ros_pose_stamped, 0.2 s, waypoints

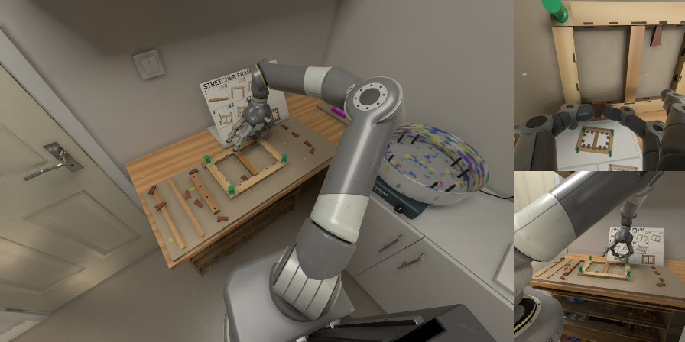R 646 -92 91, 1 12 -99, -20 97 11, 12, tips 0 -20 158, 30 108 169, 0 15 160, -30 108 169. Camera 11 131 690, 59 -22 -78, -35 -94 0
pose: {position: {x: 0.6462, y: -0.0920, z: 0.0907}, orientation: {x: -0.099, y: 0.993, z: 0.059, w: 0.012}}
gripper: {position: 0.0119}
thumb: {thumb_x: 0.0000, thumb_y: -0.0199, thumb_z: 0.1584}
index: {index_x: 0.0303, index_y: 0.1081, index_z: 0.1689}
middle: {middle_x: 0.0000, middle_y: 0.0153, middle_z: 0.1602}
ring: {ring_x: -0.0303, ring_y: 0.1082, ring_z: 0.1688}

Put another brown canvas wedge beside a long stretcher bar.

pose: {position: {x: 0.6359, y: -0.0703, z: 0.0656}, orientation: {x: -0.115, y: 0.991, z: 0.061, w: -0.003}}
gripper: {position: 0.0000}
thumb: {thumb_x: 0.0000, thumb_y: -0.0171, thumb_z: 0.1572}
index: {index_x: 0.0303, index_y: 0.1082, index_z: 0.1688}
middle: {middle_x: 0.0000, middle_y: 0.0114, middle_z: 0.1584}
ring: {ring_x: -0.0303, ring_y: 0.1087, ring_z: 0.1684}
